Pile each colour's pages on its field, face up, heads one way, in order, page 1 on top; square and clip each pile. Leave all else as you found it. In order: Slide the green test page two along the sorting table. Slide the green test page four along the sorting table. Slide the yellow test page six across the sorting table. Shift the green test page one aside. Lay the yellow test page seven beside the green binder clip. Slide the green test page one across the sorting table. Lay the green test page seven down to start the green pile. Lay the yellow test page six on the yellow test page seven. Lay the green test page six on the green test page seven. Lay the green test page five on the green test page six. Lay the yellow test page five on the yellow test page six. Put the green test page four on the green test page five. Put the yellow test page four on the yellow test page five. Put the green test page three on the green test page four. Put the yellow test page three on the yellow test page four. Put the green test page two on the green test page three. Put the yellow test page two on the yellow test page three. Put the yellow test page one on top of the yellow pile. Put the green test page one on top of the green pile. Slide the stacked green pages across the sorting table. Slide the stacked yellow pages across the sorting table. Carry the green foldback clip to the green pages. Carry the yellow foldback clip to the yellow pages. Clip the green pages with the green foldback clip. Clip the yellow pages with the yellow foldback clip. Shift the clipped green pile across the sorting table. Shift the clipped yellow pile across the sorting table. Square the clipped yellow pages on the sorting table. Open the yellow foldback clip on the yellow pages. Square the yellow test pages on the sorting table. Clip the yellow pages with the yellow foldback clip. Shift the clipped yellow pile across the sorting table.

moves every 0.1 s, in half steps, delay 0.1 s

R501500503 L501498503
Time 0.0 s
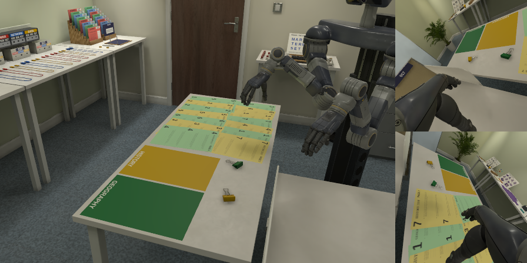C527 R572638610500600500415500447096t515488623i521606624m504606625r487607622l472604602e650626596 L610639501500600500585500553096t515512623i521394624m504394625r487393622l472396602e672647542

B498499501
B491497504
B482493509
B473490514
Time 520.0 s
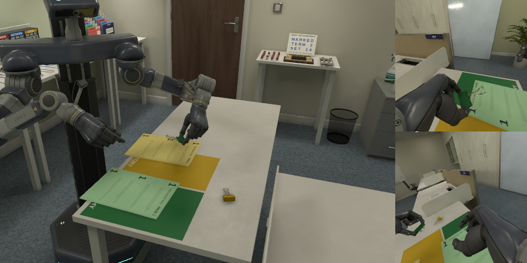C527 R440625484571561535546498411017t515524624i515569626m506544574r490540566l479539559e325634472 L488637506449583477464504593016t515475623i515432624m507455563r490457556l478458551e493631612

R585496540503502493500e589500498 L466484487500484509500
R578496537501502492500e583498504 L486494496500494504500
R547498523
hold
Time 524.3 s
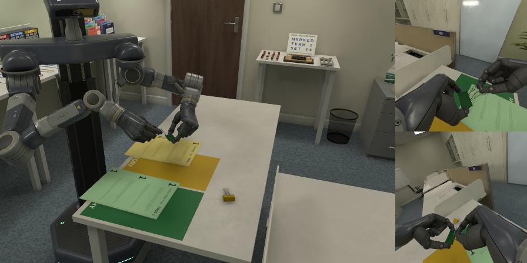C527 R469626496574554540546503411000t515541622i517551623m506544570r490540562l479539556e353633473 L480634502446579471452500588016t515474623i515432624m507455563r490457556l478458551e494629612

Rt500495502i499505502m500500504r500500504l500499504
Rt500497501
R499498502
R501496503t500501500
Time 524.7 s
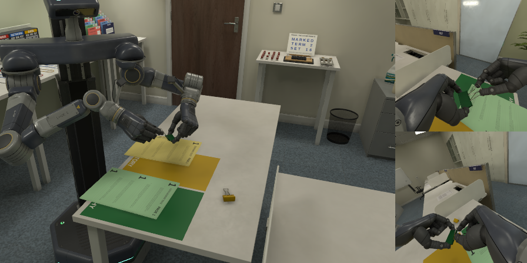C527 R469626496574554540547503412000t515536624i516557626m506544574r490540566l479539560e353632472 L480634502446579471452500588016t515474623i515432624m507455563r490457556l478458551e494629612

R507492505t500501500i500499500
R516486509497498501500
R524486515497498503500
R529490517498500504500
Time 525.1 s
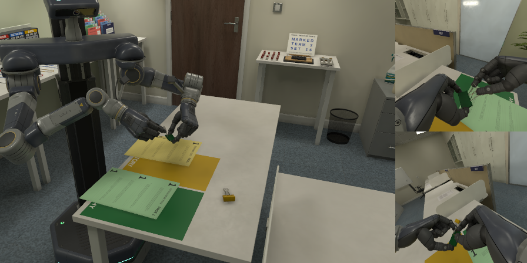C527 R472624498573555540547502412000t515537624i516557626m506544574r490540566l479539560e356630472 L480634502446579471452500588016t515474623i515432624m507455563r490457556l478458551e494629612

R529498517498502504500
R527504518498500504500e534488508
R523512517498500504500e525490507
R520520513e521494507
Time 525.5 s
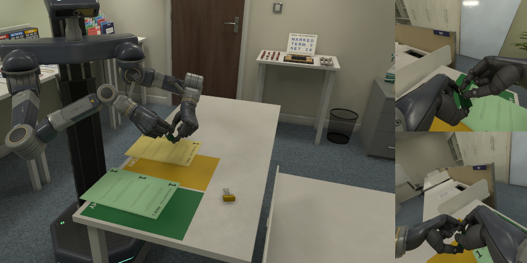C527 R479624501571558540547503412000t515537624i516557626m506544574r490540566l479539560e364627474 L480634502446579471452500588016t515474623i515432624m507455563r490457556l478458551e494629612

R517524512497500501500e516504509
R513528510497500503500
R506518507498500504500
R498494505i499502500
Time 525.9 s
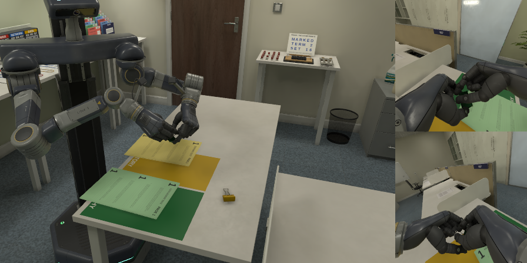C527 R482629503571560538547501412000t516537624i517555626m506544574r490540566l479539560e367627475 L481635503446579471452499588016t515474623i515432624m507455563r490457556l478458551e494629612

R487472499
R475464491
R464472482
R459482480e464496482
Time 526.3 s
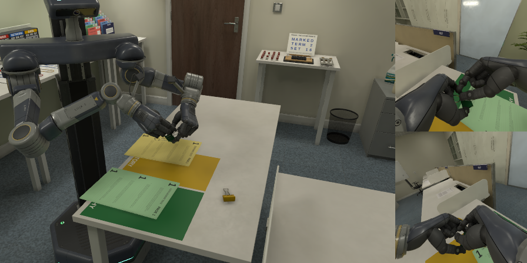C527 R479624502570560538547502412000t515537624i516557626m506544575r490540566l479539560e367625474 L480634502446579471452500588016t516474623i516432624m507455562r490457556l478458551e494629612

R463492484
R480496491i500499500 Lt502465486i506535485m499500500l500500499
R494498499 Lt501471490i504529489
hold
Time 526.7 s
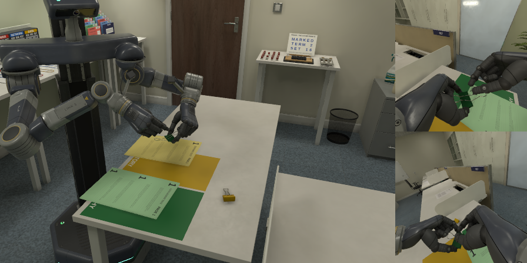C527 R473622498570560539547502412000t515537624i516557626m506544575r490540566l479539560e361625472 L480634502446579471452500588016t515475623i515433624m506454562r490457556l478458551e494629612

Lm501500500
hold
Lt505470490
hold
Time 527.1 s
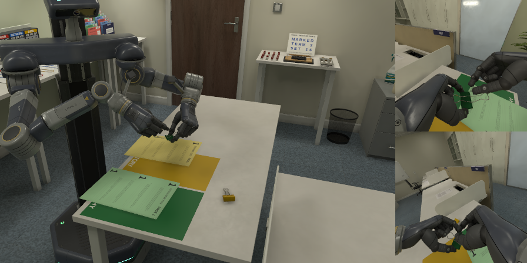C527 R474622499570560539547502412000t515537624i516557626m506544575r490540566l479539560e361625472 L480634502446579471452500588016t512475623i521433625m507454562r490457556l478458550e494629612

hold
Lt506470489m500501507r500502507
Lm500500509r499501508
Lm500500509r499501508
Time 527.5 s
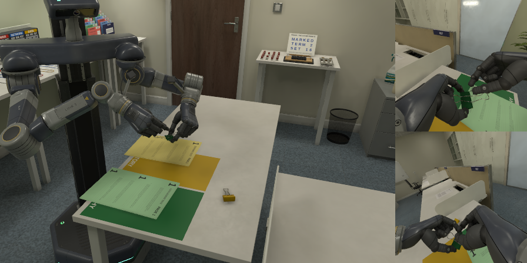C527 R474622499570560539547502412000t515537624i516557626m506544575r490540566l479539560e361625472 L480634502446579471452500588016t513475623i521433625m507455565r490458559l478458550e494629612

Lm500498510r499500509
Lm499498510r500499509
Lm500499508r500498509
Lm499498508r500499508
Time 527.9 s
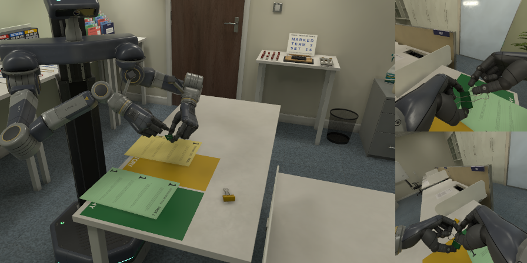C527 R474622498570560539547502412000t515537624i516557626m506544575r490540566l479539560e361625472 L480634502446579471452500588016t513475623i521433625m507454577r489458570l478458550e494629612

Lm499497509r500501506
hold
hold
R491502509492512499500
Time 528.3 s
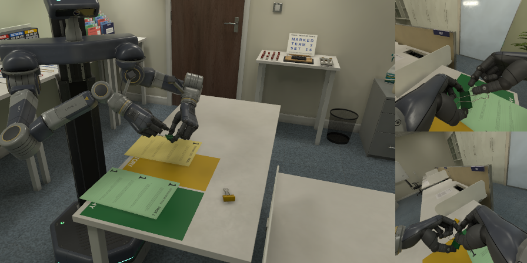C527 R474622498570560539547502412000t515537624i516557626m506544575r490540566l479539560e361625472 L480634502446579471452500588017t512475623i521433625m506453583r489458577l478458550e494629612

R485504515483522495500
R481502518482524492500
R481504513485522494500
R478508506492514494500
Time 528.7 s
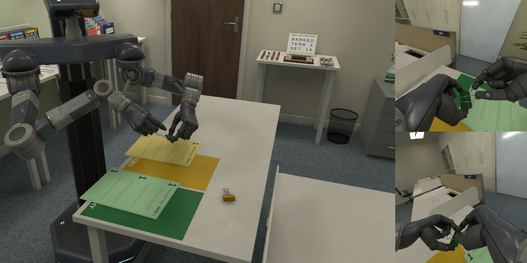C527 R471623500577561521533491406000t515537624i516557626m506544575r490540566l479539560e364626473 L480634502446579471452500588017t512475623i521433625m506453583r489458577l478458550e494629612

R476512496498506495500e479512497
R475518491502500496500
R477522492502498495500
R484528493
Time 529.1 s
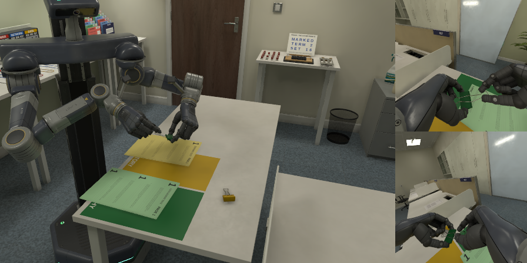C527 R467627499580558517529488405000t515537624i516557626m506544575r490540566l479539560e361629473 L480634502446579471452500588017t512475623i521433625m506453583r489458577l478458550e494628612

R488532493500500496500
R493538495501500494500i500501500e473528506 Lm501504503r500501505
R500538496502500495500 Lm502506502
R507534499502500496500 Lm503507501r500501505
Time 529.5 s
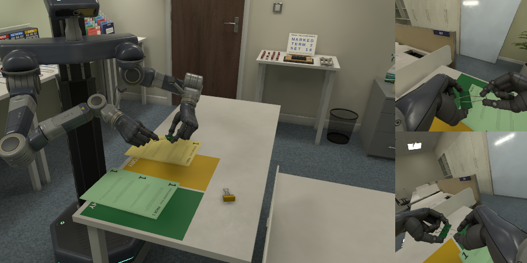C527 R465634498582554518529487405000t516537624i516556625m506544575r490540566l479539560e354636474 L480635502446579471452500588016t513475623i521433625m506455584r489459580l478458550e494628612

R514530502502498496500t498500500 Lm502505502r500501505
R520526504502498495500i499502500 Lm500501505r500501505
R524522506502500495500 Lm498496509r500501505
R527516508501500494500e519506511
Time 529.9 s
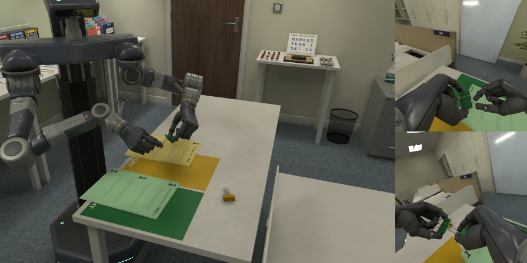C527 R469640499584551519529488405000t515537624i516557625m507544575r490540566l479539560e353641477 L480634502446579471452500588013t513475623i521433625m508461585r489460587l478458550e494629612

R529508508501500494500
R531500509502500495500
R526496509502500495500
R499502502
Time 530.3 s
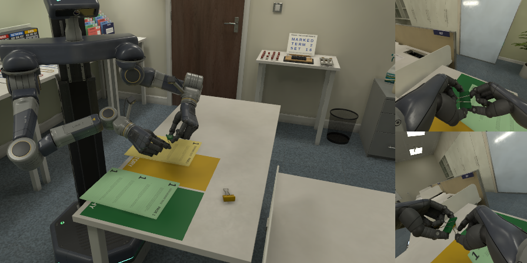C527 R476642500586547520529488405000t514537624i516558625m507544575r490540566l479539560e358642479 L480634502446579471452500588013t511474623i521432625m507459589r489461589l478458550e494629612

R469508491t501500500i500499500
R451494487499500502500e457502488
R446472489498500504500e463484479
R447458492498500505500e472474474
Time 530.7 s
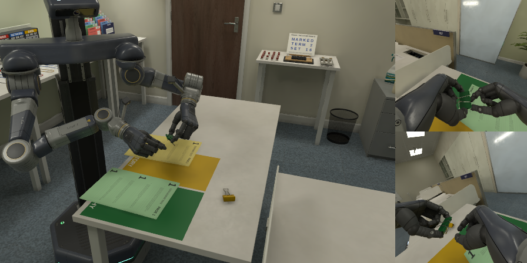C527 R470641498586547520529488405000t515537624i516557625m507544575r490540566l479539560e353644479 L480634502446579471452500588014t511474623i521432625m507459589r489461589l478458550e494628612

R449452493497500507500
R449446493498500510500
R450450493498500510500
R469470497
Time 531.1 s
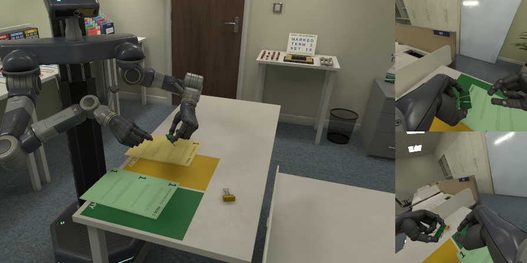C527 R459630496583553519529488405000t515537624i516557625m507544575r490540566l479539560e348638474 L480634502446579471452500588014t511474623i521432625m507459589r489461589l478458550e494629612

hold
hold
hold
R497498501
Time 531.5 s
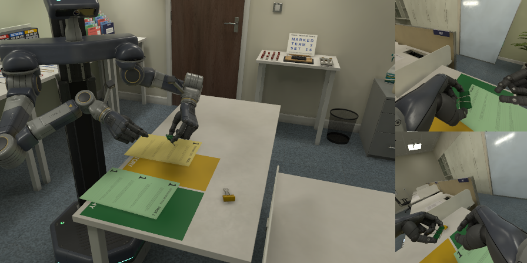C527 R456628496582554518529488405000t515537624i516557625m507544575r490540566l479539560e347635472 L480634502446579471452500588014t511474623i521432625m507459589r489461589l478458550e494629612

hold
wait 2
B499496503
B497484513
B494469526
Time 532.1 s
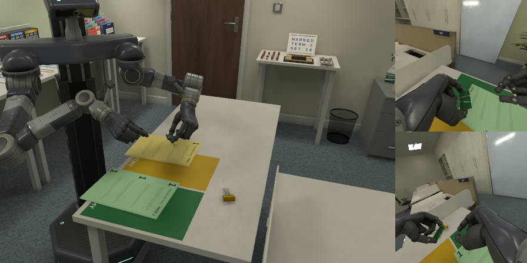C527 R456628497582554519530488405000t515537624i516557625m507544575r490540566l479539560e346635472 L480635503446579470451500587014t511474623i521432625m507459589r489461589l478458550e493629612

B492456537
B492450541
B492451540
B493459533
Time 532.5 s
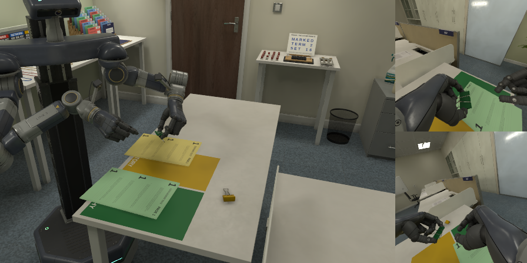C527 R445628499579554528540488409000t515537624i516557625m507544575r490540566l479539560e340636464 L468634508450579464442500581014t511474623i521432625m507459589r489461589l478458550e473628618

B495473523
B498490510
hold
hold
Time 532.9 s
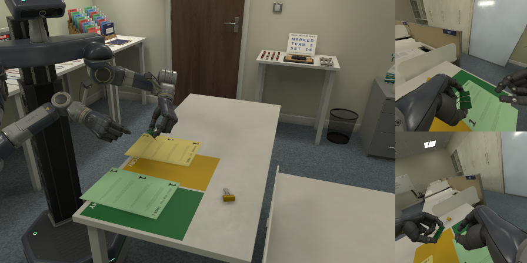C527 R440628500578554533546488412000t515537624i516557625m507544575r490540566l479539560e337635458 L463634510452579462437500578014t511474623i521432625m507459589r489461589l478458550e457629621

hold
hold
hold
hold
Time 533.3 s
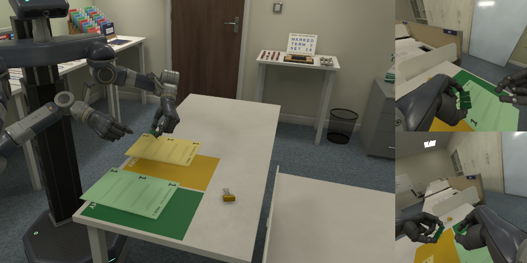C527 R441628501578554533545488412000t515537624i516557625m507544575r490540566l479539560e338635458 L464634511452579462437500578014t511474623i521432625m507459589r489461589l478458550e458629621

hold
hold
hold
R461496479497498507500 Lt505489499i497512497m499499492r501502490l501503509
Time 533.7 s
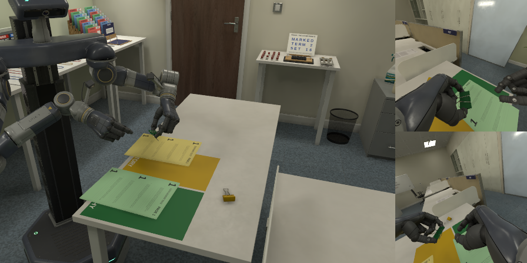C527 R441628501577554533545488412000t515537624i516557625m507544575r490540566l479539560e338635458 L464634511452579462437500578014t511474623i521432625m507459589r489461589l478458550e458629621

R426496454493496516500e429478468 L493500501503498499500t505491499i495505498m499498485r501499477l501503508
R412494446491494520500e412468466 L481510505510490493500t505483497i496511497m499498487l500501504
R413494449491494520500e409466473 L467520510518482488500t503482496i499510497l500499498
R417494450491494520500e408466481 L463524514524478486500t500487497i500509498m500501497r500500496
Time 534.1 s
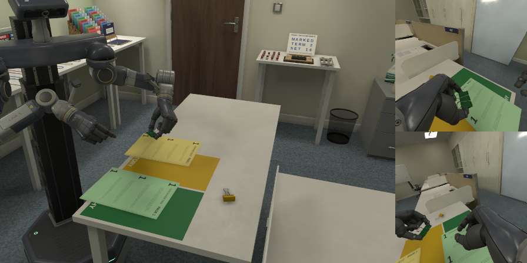C527 R426628491570565532549489414000t515537624i516557625m507544575r490540566l479539560e325632453 L461636512456582463433498575016t513475624i516431625m506457575r490460567l479461557e458627622

R418496448491494520500e406468491 L463526514524476486500t500486497i501511498m500500497r500500497l501499498
R418496448493496521500e405470497 L461528513524476486500t500484496i501514497m500500497r500500497l500499498
R418496448494496519500e405470508 L461526513524478486500t501482495i502517496m500500497r500500497l500499498
R418496448492494518500 L464526512524478486500t501479494i502519495m500500497r500500497l500500498
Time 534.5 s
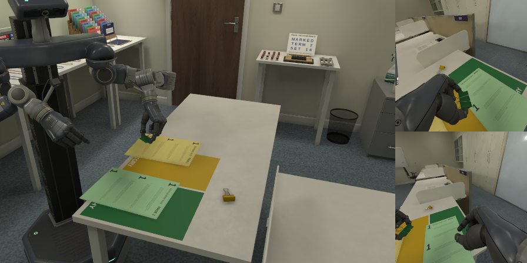C527 R408627479558576530554492416000t515537624i516557625m507544575r490540566l479539560e304625451 L454643515471592473421493561016t511474624i516430625m506457572r491460564l479459554e462619620

R418496448491494520500 L464526512524476486500t502477493i503521494m500500497r500500497l500499498
R420496449491494520500 L464526512524476486500t502479494i502519495m500500497r500500497
R420496449491494520500e425480530 L464528512524476486500t502482495i502516496m500500497r500500497
R419498451493494521500e431480533 L462528512524478486500t503480495i501518495m500500497l500500499
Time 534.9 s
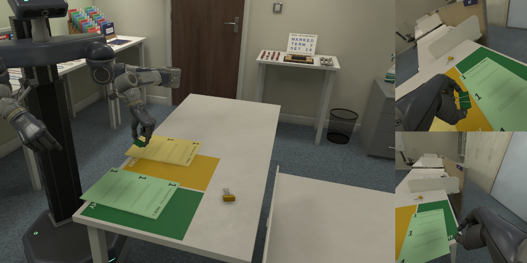C527 R389627467545585526558494419000t515537624i516557625m507544575r490540566l479539560e284620456 L447649518485598486410493544015t509474624i517431625m506457568r491460560l479458551e469611607

R419496451493494521500e439484534 L462528512524478486500t503477494i502521494m500500497r499499497e517462387
R420496449491494520500e450488535 L464528512524476486500t503475492i502523492m500500497e508452383
R424496453492496518500e458490532 L466528513524476486500m500499498e495460384
R453498473495498511500e474494519 L467528511524476486500i501523493r500499499e483472385
